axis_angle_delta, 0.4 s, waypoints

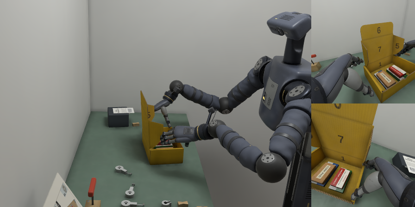R 581 -200 934, -7 42 -90, 99 12 -2, 95, tips 18 -9 124, 23 101 126, 4 100 125, -12 102 121, -27 100 104. L 515 67 985, 27 -55 -79, -95 -3 -31, 94, tips 15 8 124, 21 -100 126, 4 -103 126, -12 -102 122, -28 -102 104. Base. Camera 646 1471 1678, -3 -94 -35, -100 1 4

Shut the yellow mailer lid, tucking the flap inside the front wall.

right position: -0.2 0.2 -1.5; rotation: -0.07 0.71 0.70 0.7; gripper: 8.0; thumb: -0.3 0.7 0.1; index: -0.3 -0.2 0.1; middle: 0.0 0.1 0.1; ring: 0.0 0.0 0.0; little: 0.0 0.2 0.0
left position: 1.0 -2.0 8.0; rotation: 0.99 -0.11 0.02 12.4; thumb: 0.0 0.0 0.0; index: 0.0 -0.3 -0.1; middle: 0.0 0.1 0.0; ring: 0.0 0.0 0.0; little: 0.0 0.0 0.0
base: 0.0 0.0 0.0
